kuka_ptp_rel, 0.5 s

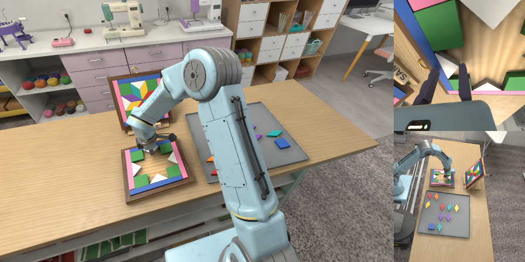R joints -3 39 29 108 -48 43 -49, 531 197 908, 11 0 -99, -99 -6 -11, 40. Torso joints 517. Base. Head -17 45. Camera 18 161 1507, 68 -21 -71, -29 -96 0

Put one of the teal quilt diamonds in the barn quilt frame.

PTP_REL {A1 7.00, A2 -3.41, A3 1.60, A4 0.99, A5 3.83, A6 2.89, A7 -4.85}
